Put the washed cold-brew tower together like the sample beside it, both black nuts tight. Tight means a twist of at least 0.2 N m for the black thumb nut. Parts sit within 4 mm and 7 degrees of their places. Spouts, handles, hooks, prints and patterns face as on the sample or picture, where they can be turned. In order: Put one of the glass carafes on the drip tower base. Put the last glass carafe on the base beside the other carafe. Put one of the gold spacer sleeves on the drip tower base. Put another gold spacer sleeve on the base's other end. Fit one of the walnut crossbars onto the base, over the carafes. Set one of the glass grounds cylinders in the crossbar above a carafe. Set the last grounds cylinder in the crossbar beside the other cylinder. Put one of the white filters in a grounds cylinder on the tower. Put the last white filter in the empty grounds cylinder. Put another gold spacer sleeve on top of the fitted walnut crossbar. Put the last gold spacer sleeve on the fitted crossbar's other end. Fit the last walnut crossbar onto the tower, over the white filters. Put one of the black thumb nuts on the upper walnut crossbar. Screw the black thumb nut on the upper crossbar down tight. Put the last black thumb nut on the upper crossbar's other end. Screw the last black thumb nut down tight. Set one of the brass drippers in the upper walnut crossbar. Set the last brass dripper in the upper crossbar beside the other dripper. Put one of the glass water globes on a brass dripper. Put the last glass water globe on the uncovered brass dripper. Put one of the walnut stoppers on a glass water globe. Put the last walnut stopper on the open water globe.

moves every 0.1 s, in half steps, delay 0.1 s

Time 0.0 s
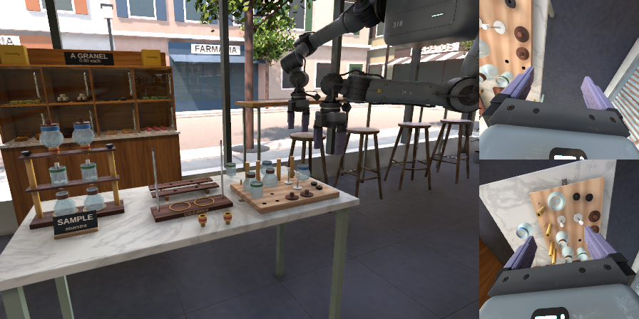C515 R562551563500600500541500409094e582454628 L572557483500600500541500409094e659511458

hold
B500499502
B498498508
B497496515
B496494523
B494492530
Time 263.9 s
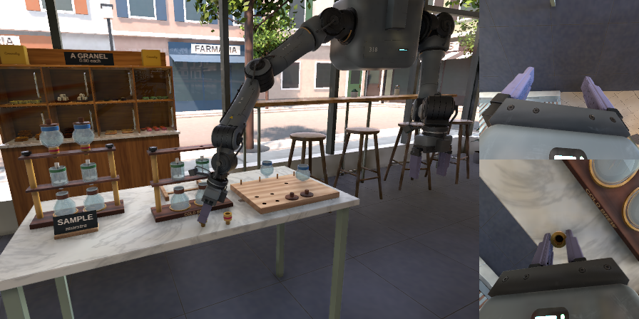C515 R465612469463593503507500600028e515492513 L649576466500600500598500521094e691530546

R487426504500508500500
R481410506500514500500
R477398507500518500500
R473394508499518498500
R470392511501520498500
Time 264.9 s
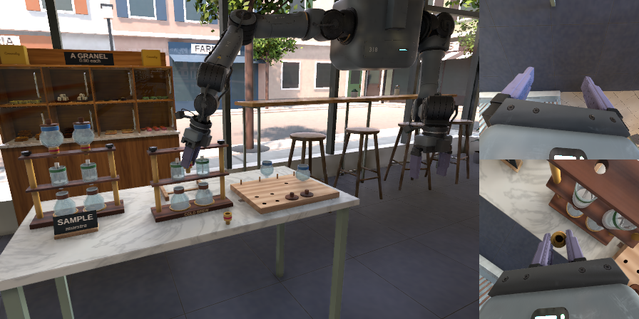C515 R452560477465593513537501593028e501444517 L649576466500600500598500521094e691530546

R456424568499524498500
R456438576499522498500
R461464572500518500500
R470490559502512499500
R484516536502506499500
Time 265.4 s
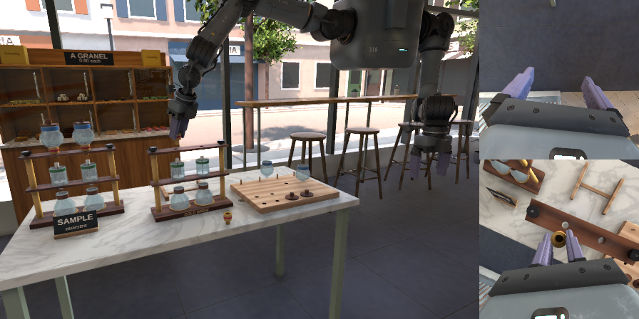C515 R441544495469593520554500584028e503428519 L649576466500600500598500521094e691530546

R494530514
R499522502501502502500
hold
hold
R500500500
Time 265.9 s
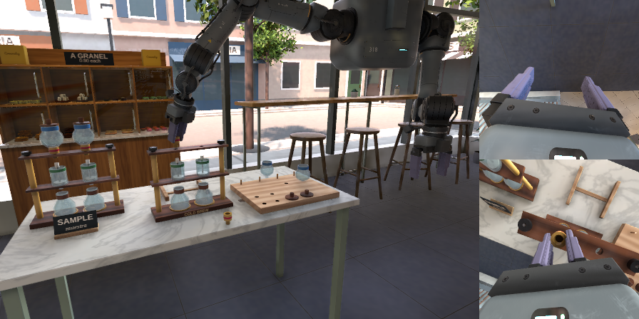C515 R439548498469593521557500582028e502431519 L649576466500600500598500521094e691530546

hold
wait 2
R502502499
R501506498
R501514498
R500520500
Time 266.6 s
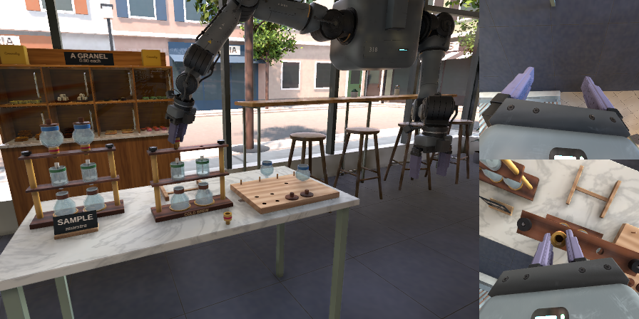C515 R440550498469593521556500583028e502433519 L649576466500600500598500521094e691530546

R501522502
R501522502
R500512500
R500504500
hold
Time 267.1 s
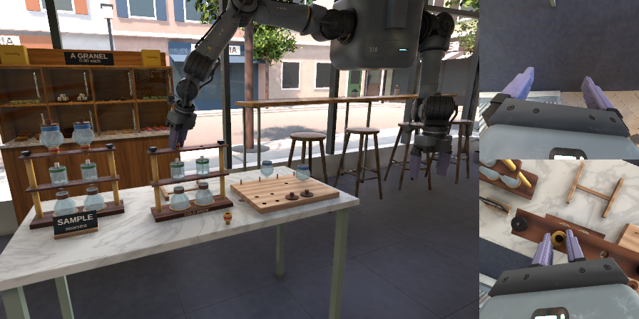C515 R440554498469593521556500583028e501437519 L649576466500600500598500521094e691530546

hold
R500500500
hold
hold
hold
R500500500500500500514
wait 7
R500478500
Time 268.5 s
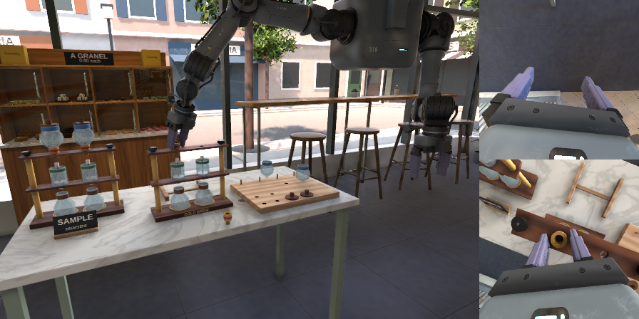C515 R440554498469593521556500583042e501437519 L649576466500600500598500521094e691530546

R500456500500500500504
R500448500
R508458498499500498500
R531478484496500493500
R556500470492500488500
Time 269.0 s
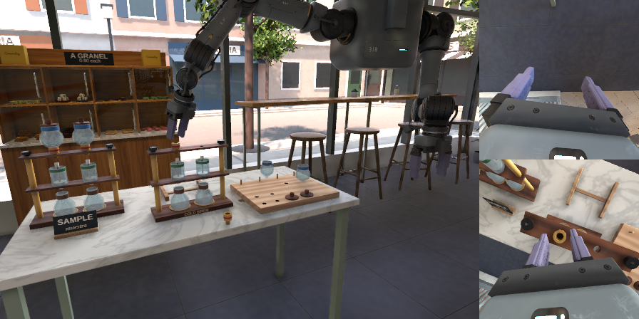C515 R441544498470593520556500583046e503426520 L649576466500600500598500521094e691530546

R575518458489500485500
R588528452488500483500
R592534451488500483500
R590538452488500483500
R586546453488500483500
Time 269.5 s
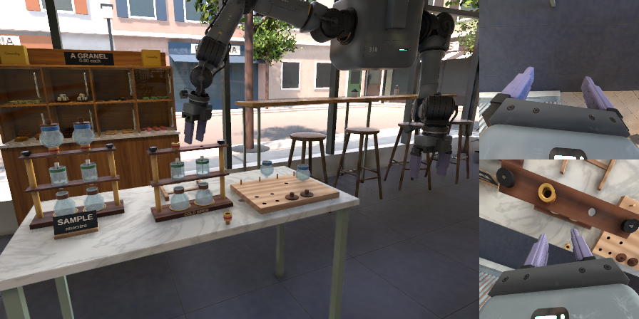C515 R463550485484598511556500583046e502427522 L649576466500600500598500521094e691530546

R580554455490500482500
R570566462491500484500
R559578467492500488500
R547588475493500492500
R535594483494500494500
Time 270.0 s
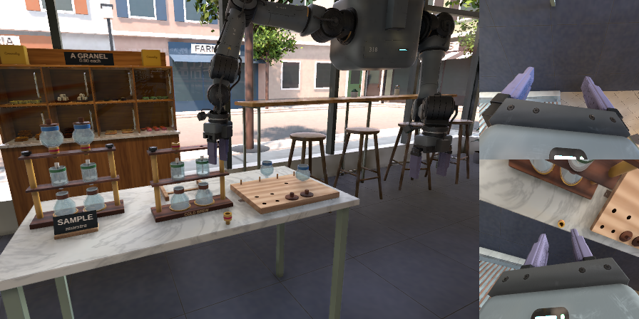C515 R482568474498600502556500583046e500444519 L649576466500600500598500521094e691530546

R520598490
R508600493
R503598497
R500592500
R501570502
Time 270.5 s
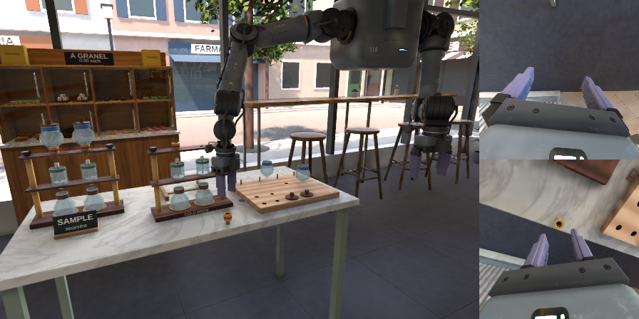C515 R486595472500600500557500582046e504470517 L649576466500600500598500521094e691530546

R500544500
R498520499
hold
hold
R500500500
hold
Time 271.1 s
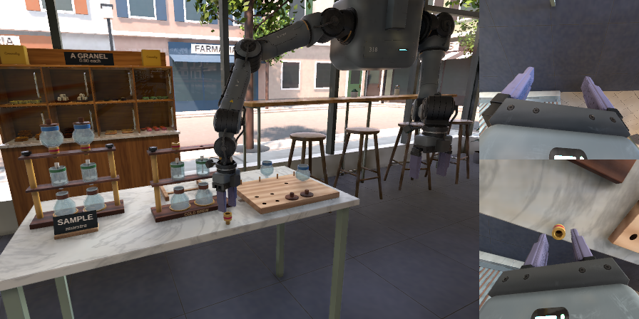C515 R486604472500600500556500583046e506476516 L649576466500600500598500521094e691530546

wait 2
R499518498
R499536498
R504540499
R502532499500498500476
R499520498
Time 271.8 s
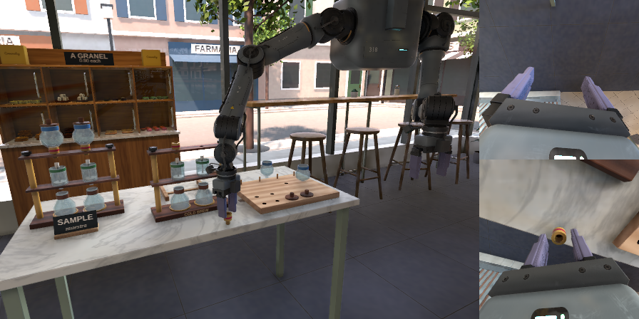C515 R487611472500600500556500583046e510484514 L649576466500600500598500521094e691530546

R499508498500500500500
R498502501
hold
hold
R500500500500500500493
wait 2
R500496500 L500496500
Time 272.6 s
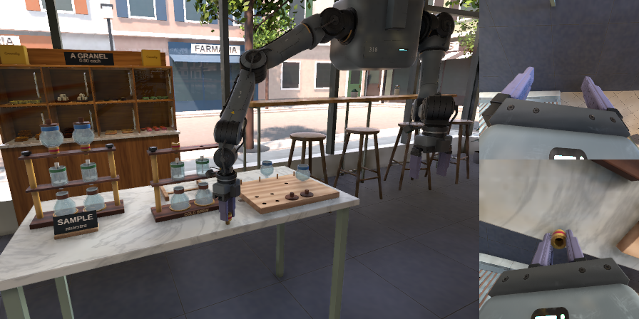C515 R486613472500600500556500583028e511486514 L649576466500600500598500521094e691530546

R500488500e500486500 L500486500e500486500
R498472501e502472499 L500474500e500470500
R499458498e500460500 L499460498e500460500
R500450500e495450504 L500452500e500458500
R500448500e493446504 L500448500e500458500
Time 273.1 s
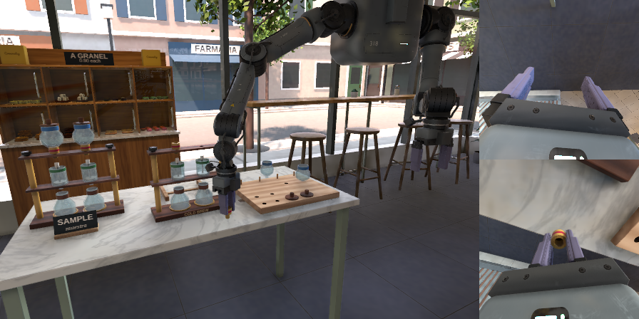C515 R487604472500600500556500583028e510477514 L649567466500600500598500521094e691522546

R498454501e496454501 L498456501e500460500
R502460499e500460500 L500460500e500460500
R502460499e500460500 L500462500e500460500
R500460500e500460500 L500462500e500460500
R498460501e500460500 L500460500e500460500
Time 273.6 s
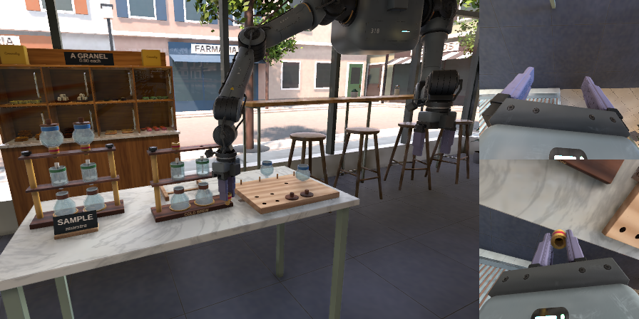C515 R486592472500600500556500583028e510465515 L649555466500600500598500521094e691511546

R500460500e500460500 L500458500e500460500
R499462498e502462499 L500462500e500460500
R500460500e500460500 L500462500e500460500
R500464500e502464499 L500466500e500460500
R500476500e509476495 L500476500e501464502
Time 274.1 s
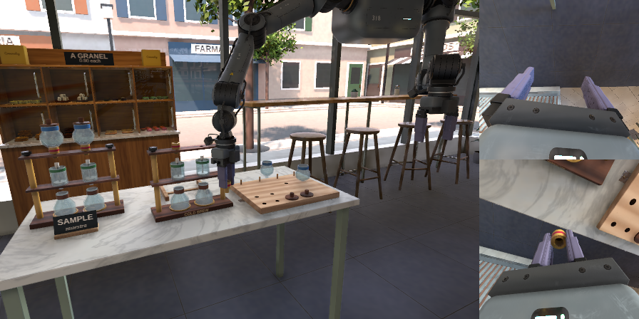C515 R486581472500600500556500583028e510454514 L649544466500600500598500521094e691500546

R502490499
R500498500
hold
hold
hold
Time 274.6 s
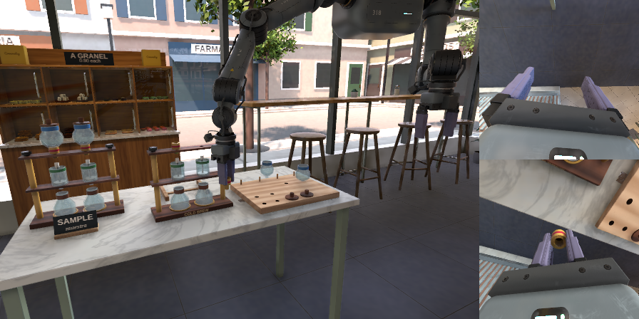C515 R486580472500600500556500583028e511453514 L649543466500600500598500521094e691497546

R495472504500504500500
R488444510500508500500
R473420521500514500500
R466410531499520498500
R460408539499524498500
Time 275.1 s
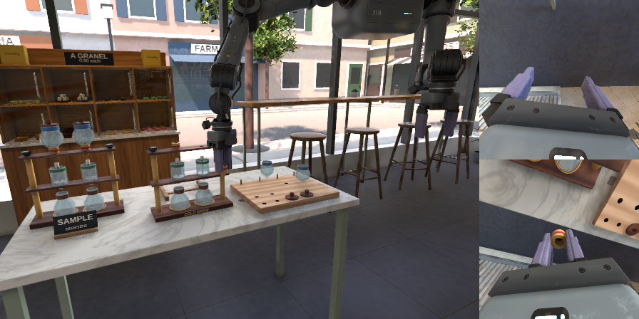C515 R483567475500600500563500578028e505442517 L649543466500600500598500521094e691497546

R456414547500528500500
R452426561502530499500
R451438573501530498500
R450452584499528498500
R452466588500528500500
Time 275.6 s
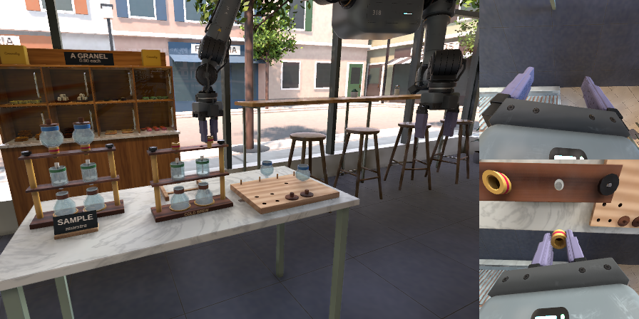C515 R469546494500600500583500556028e500410519 L649543466500600500598500521094e691497546

R459486579500524500500
R469504562500518500500
R482524537500510500500
R492532515500504500500
R497522503
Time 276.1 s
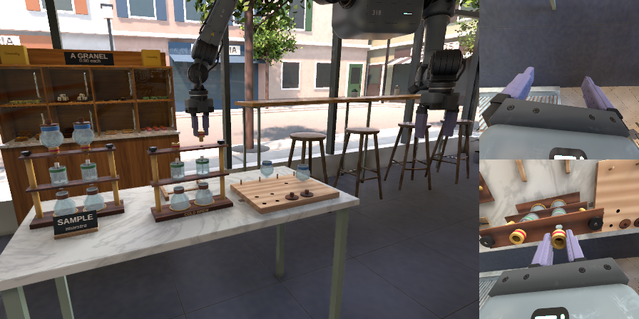C515 R462548508501600500590499544028e500412521 L649543466500600500598500521094e691497546

hold
R499500498
hold
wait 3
R502502501
R502506501
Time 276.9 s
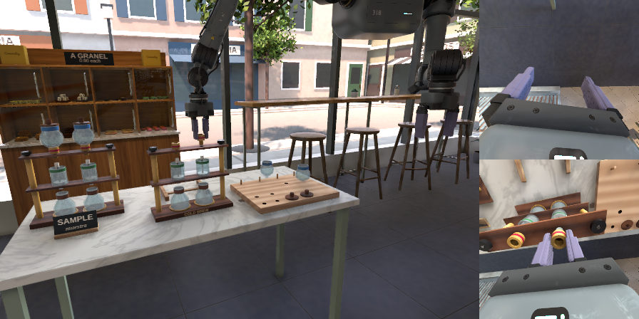C515 R462549508500600500590500544028e500413521 L649543466500600500598500521094e691497546

R502512499
R500518500
R500522500
R500522500
R500512500
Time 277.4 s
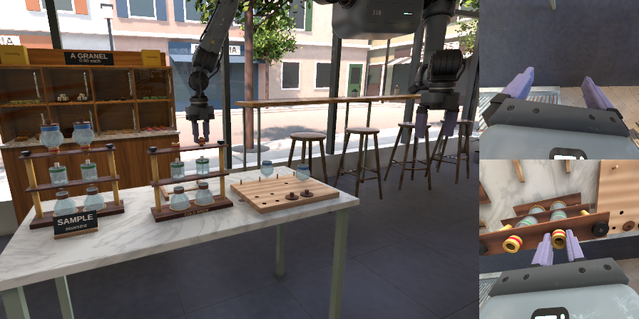C515 R462554508500600500590500544028e500418522 L649543466500600500598500521094e691497546

hold
hold
hold
R500500500500500500514
hold
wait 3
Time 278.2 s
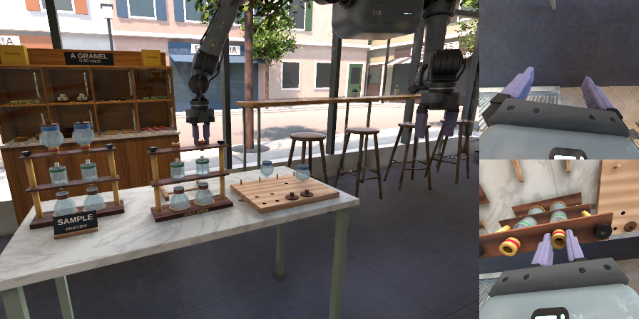C515 R462555508500600500590500544036e500419522 L649543466500600500598500521094e691497546

hold
hold
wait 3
R500474500
R502446499500500500525
R505430503501502502500
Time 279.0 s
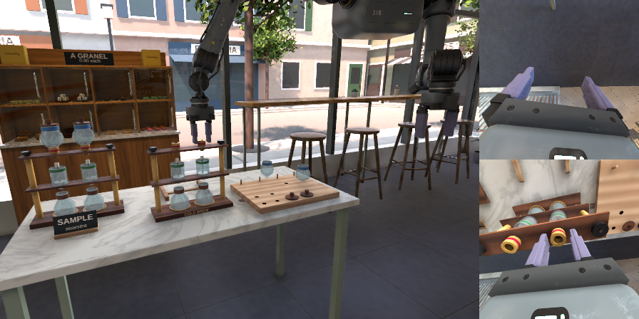C515 R462549508500600500590500544042e500413521 L649543466500600500598500521094e691497546

R519434513502504501500
R548456527505506503500
R576482542509510501500
R591504552509512503500
R594518553509514503500
